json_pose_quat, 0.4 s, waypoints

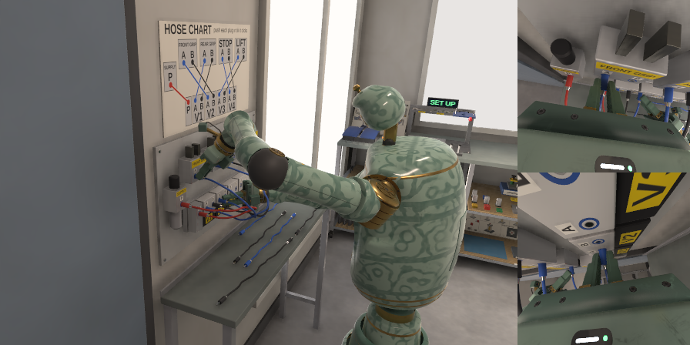R 604 63 200, 63 78 -2, 1 -3 -100, 12. L 600 222 345, 62 -1 -79, -2 -100 0, 12. Base. Camera -49 1266 773, 38 -87 -32, -91 -41 3
{"right": {"position": [0.604, 0.063, 0.200], "rotation": [0.657, -0.676, 0.228, -0.245], "gripper": 0.012}, "left": {"position": [0.600, 0.222, 0.345], "rotation": [0.003, 0.945, -0.007, 0.326], "gripper": 0.012}, "base": [0.000, 0.000, 0.000]}

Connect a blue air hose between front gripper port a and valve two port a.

{"right": {"position": [0.603, 0.061, 0.200], "rotation": [0.657, -0.675, 0.229, -0.246], "gripper": 0.024}, "left": {"position": [0.600, 0.221, 0.346], "gripper": 0.024}, "base": [-0.001, 0.000, 0.000]}
